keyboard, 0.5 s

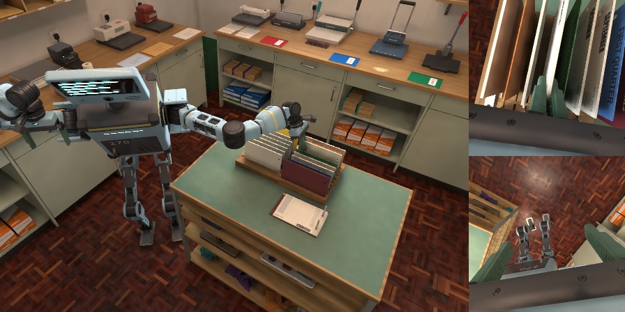R -672 731 839, 0 100 0, -99 0 -15, 110. L 346 1001 1122, 42 87 -27, -55 1 -84, 4. Base. Camera 1166, 0 69 72, 100 0 0

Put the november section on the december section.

L> a1 r100 x4
